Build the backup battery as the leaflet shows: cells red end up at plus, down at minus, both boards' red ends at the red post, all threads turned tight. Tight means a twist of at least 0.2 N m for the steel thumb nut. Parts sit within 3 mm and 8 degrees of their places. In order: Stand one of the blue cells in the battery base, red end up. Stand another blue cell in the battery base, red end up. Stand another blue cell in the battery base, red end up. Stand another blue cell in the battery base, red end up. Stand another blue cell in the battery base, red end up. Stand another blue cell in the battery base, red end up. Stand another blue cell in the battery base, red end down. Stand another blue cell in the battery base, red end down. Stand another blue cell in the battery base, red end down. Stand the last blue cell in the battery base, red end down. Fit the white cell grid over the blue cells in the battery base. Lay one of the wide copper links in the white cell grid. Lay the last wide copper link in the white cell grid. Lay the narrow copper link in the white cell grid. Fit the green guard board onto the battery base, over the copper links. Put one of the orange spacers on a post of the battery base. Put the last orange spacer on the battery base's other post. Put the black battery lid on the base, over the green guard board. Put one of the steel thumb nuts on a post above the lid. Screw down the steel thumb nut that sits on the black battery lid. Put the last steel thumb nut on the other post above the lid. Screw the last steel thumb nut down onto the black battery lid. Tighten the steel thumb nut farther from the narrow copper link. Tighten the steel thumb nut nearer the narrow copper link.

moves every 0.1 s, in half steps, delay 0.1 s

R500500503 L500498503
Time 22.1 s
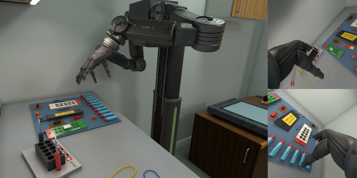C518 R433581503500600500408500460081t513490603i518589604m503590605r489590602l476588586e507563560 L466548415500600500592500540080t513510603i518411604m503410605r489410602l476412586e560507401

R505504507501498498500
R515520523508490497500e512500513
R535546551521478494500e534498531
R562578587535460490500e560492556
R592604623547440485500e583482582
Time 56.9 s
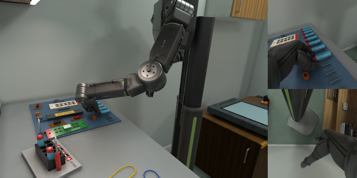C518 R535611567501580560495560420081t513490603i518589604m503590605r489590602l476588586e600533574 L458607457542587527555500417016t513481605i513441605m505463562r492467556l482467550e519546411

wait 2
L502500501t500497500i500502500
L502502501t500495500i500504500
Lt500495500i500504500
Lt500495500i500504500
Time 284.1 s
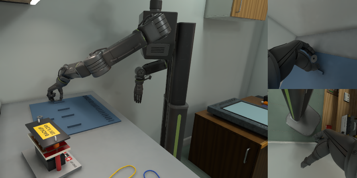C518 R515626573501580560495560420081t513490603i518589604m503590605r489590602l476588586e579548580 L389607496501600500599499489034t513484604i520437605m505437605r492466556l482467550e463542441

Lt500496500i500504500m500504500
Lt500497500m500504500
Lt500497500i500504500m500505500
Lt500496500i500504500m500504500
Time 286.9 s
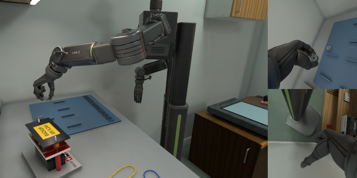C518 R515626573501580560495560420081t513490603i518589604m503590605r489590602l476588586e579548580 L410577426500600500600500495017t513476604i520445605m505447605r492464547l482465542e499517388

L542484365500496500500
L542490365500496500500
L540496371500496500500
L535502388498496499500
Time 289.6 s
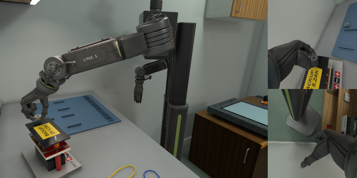C518 R515626573501580560495560420081t513490603i518589604m503590605r489590602l476588586e579548580 L423578384500600502600500499017t513476604i520445605m505447605r492464547l482465542e516510382

hold
hold
L500504503
L500508503
hold
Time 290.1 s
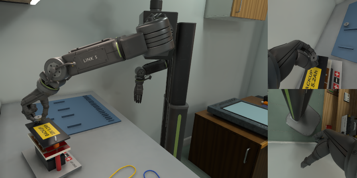C518 R515626573501580560495560420081t513490603i518589604m503590605r489590602l476588586e579548580 L423578384500600502600500499017t513476604i520445605m505447605r492464547l482465542e516510382

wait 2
Lt500492498i499504499m500504499
L502498501t501500500i500501500m500501500
Lt500501500i500499500m500499500
Lt500501500i500498500m500498500
Lt500502500i500498500m500498500
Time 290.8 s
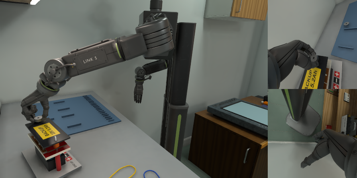C518 R515626573501580560495560420081t513490603i518589604m503590605r489590602l476588586e579548580 L423579384500600502600500499021t513478604i520443605m505445605r492464547l482465542e516510382

L500498500t500503500i500497500m500497500
L500498487t500507500i500493500m500492500r500500501l500501503
L501498474t500506500i500495500r500501505
L513498469l501502505
L524498478i500499500r500501503l500501503
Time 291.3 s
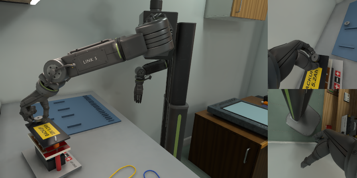C518 R515626573501580560495560420081t513490603i518589604m503590605r489590602l476588586e579548580 L423579383500600502600500499030t513482604i520439605m505440605r492465548l482466544e516510382

L526496506r500500502
L520496538l500500501
L509496560r500500502l501500501
L500498571r500501503l501500502
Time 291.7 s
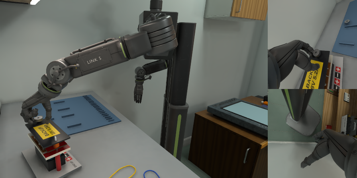C518 R515626572501580560495560420081t513490603i518589604m503590605r489590602l476588586e579548580 L426579381500600502600500499037t513485604i519433605m505437605r492466553l482467548e519509382

L474498554i501507500r500500502
L454498529m501505499r500500501
L451498492i500501500l500500501e454514508
L466500463e471510507
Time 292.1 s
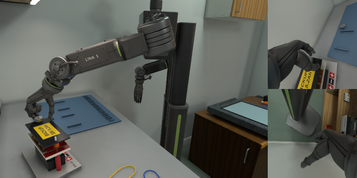C518 R515626573501580560495560420081t513490603i518589604m503590605r489590602l476588586e579548580 L423579389500600502600500499036t513485604i520437605m505436605r492466555l482467549e516510382

L485500447i500499500e485502503
L501498443
L529498451t494496500
L549500471t493493500
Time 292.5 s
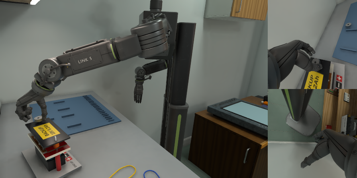C518 R515626573501580560495560420081t513490603i518589604m503590605r489590602l476588586e579548580 L419579383500600503600500499041t518491605i520437605m505437605r492466555l482467550e512511383

L550500506t497496500
L536498541t500499500
L516496564
L501498572
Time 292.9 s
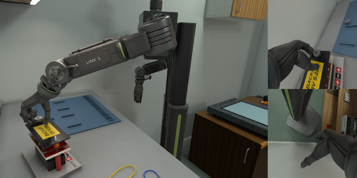C518 R515626572501580560495560420081t513490603i518589604m503590605r489590602l476588586e579548580 L426579381499600502600501499036t511484605i520434606m505437605r492466555l482467550e518508382

L474496554i500506499
L453498528
L452496491i500501500
L467500464
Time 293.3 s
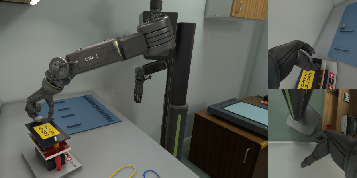C518 R515626573501580560495560420081t513490603i518589604m503590605r489590602l476588586e579548580 L424579389500600502600500499035t512484605i520437605m505436605r492466555l482467550e516510382

L486502449
L501500443
L529500451
L550500469t493493499
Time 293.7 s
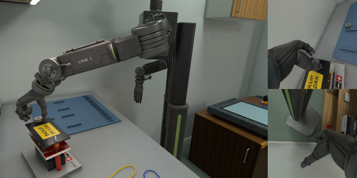C518 R515626573501580560495560420081t513490603i518589604m503590605r489590602l476588586e579548580 L419579384500600503600500499040t519489605i520437605m505437605r492466555l482467550e513512383

L550500506
L536498541t500499500
L516496564
L501496572t501501500
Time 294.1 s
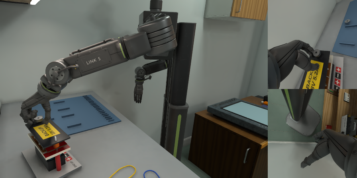C518 R515626572501580560495560420081t513490603i518589604m503590605r489590602l476588586e579548580 L426579381499600502600501499036t512484604i520434606m505437605r492466555l482467550e518509382

L474496554
L453498528
L452498491
L466500463
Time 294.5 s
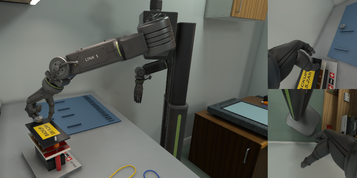C518 R515626573501580560495560420081t513490603i518589604m503590605r489590602l476588586e579548580 L423579389500600502600500499035t512485604i520437605m505436605r492466555l482467550e516510382

L485500447
L501500443
L529500451t494496500
L552500470t493492500
